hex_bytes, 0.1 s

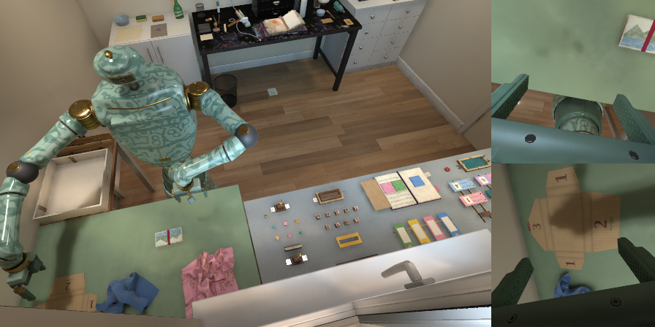R -844 1005 131, -5 95 -32, -31 29 90, 110. L -281 1003 479, 0 100 0, -98 0 -20, 110. Base. Camera 1203, -3 84 55, 100 4 0

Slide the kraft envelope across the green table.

7F282E7F87CA7A984A000800800800800800800000800800800
